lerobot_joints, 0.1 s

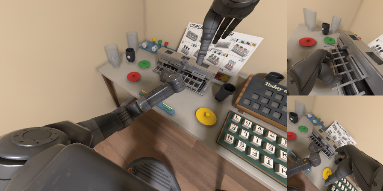R joints 124 16 -79 99 -96 100 -98, 437 13 383, 0 0 -100, 100 0 0, 96, tips 15 -12 123, 21 106 124, 4 106 125, -13 107 122, -28 104 102. L joints 43 5 -38 83 -26 -84 127, 661 117 71, 75 -21 -63, -24 -97 3, 40, tips 15 -14 125, 15 -92 127, 7 -45 63, -11 -43 56, -22 -42 50. Torso joints 244. Base. Head 26 48. Camera 106 35 545, 54 29 -79, 43 -90 -4
{"right_j1.pos": 124.3, "right_j2.pos": 16.1, "right_j3.pos": -78.9, "right_j4.pos": 99.3, "right_j5.pos": -96.0, "right_j6.pos": 100.0, "right_j7.pos": -98.0, "right_grip.pos": 100, "right_thumb_x.pos": 14.9, "right_thumb_y.pos": -12.0, "right_thumb_z.pos": 123.1, "right_index_x.pos": 21.1, "right_index_y.pos": 105.7, "right_index_z.pos": 124.2, "right_middle_x.pos": 3.9, "right_middle_y.pos": 106.3, "right_middle_z.pos": 125.3, "right_ring_x.pos": -12.6, "right_ring_y.pos": 106.7, "right_ring_z.pos": 121.6, "right_little_x.pos": -28.2, "right_little_y.pos": 104.4, "right_little_z.pos": 102.2, "left_j1.pos": 43.4, "left_j2.pos": 4.5, "left_j3.pos": -37.9, "left_j4.pos": 83.4, "left_j5.pos": -25.7, "left_j6.pos": -84.4, "left_j7.pos": 126.8, "left_grip.pos": 41, "left_thumb_x.pos": 15.0, "left_thumb_y.pos": -14.1, "left_thumb_z.pos": 124.6, "left_index_x.pos": 15.0, "left_index_y.pos": -92.4, "left_index_z.pos": 126.6, "left_middle_x.pos": 6.6, "left_middle_y.pos": -45.0, "left_middle_z.pos": 62.5, "left_ring_x.pos": -10.6, "left_ring_y.pos": -43.5, "left_ring_z.pos": 56.2, "left_little_x.pos": -22.3, "left_little_y.pos": -42.1, "left_little_z.pos": 50.5, "t1.pos": 243.9, "forward.pos": 0.0, "left.pos": 0.0, "turn_left.pos": 0.0, "pan.pos": 25.7, "tilt.pos": 47.7}

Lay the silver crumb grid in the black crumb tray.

{"right_j1.pos": 124.3, "right_j2.pos": 16.1, "right_j3.pos": -78.9, "right_j4.pos": 99.4, "right_j5.pos": -96.0, "right_j6.pos": 100.0, "right_j7.pos": -97.9, "right_grip.pos": 100, "right_thumb_x.pos": 14.9, "right_thumb_y.pos": -12.0, "right_thumb_z.pos": 123.1, "right_index_x.pos": 21.1, "right_index_y.pos": 105.6, "right_index_z.pos": 124.3, "right_middle_x.pos": 3.9, "right_middle_y.pos": 106.3, "right_middle_z.pos": 125.3, "right_ring_x.pos": -12.6, "right_ring_y.pos": 106.7, "right_ring_z.pos": 121.6, "right_little_x.pos": -28.2, "right_little_y.pos": 104.3, "right_little_z.pos": 102.2, "left_j1.pos": 47.0, "left_j2.pos": 2.1, "left_j3.pos": -38.0, "left_j4.pos": 74.0, "left_j5.pos": -25.7, "left_j6.pos": -79.6, "left_j7.pos": 128.9, "left_grip.pos": 26, "left_thumb_x.pos": 18.0, "left_thumb_y.pos": -32.0, "left_thumb_z.pos": 122.4, "left_index_x.pos": 15.4, "left_index_y.pos": -75.8, "left_index_z.pos": 127.3, "left_middle_x.pos": 6.6, "left_middle_y.pos": -45.0, "left_middle_z.pos": 62.5, "left_ring_x.pos": -10.3, "left_ring_y.pos": -42.9, "left_ring_z.pos": 56.0, "left_little_x.pos": -21.8, "left_little_y.pos": -41.7, "left_little_z.pos": 50.7, "t1.pos": 244.5, "forward.pos": 0.0, "left.pos": 0.0, "turn_left.pos": 0.0, "pan.pos": 25.7, "tilt.pos": 47.7}
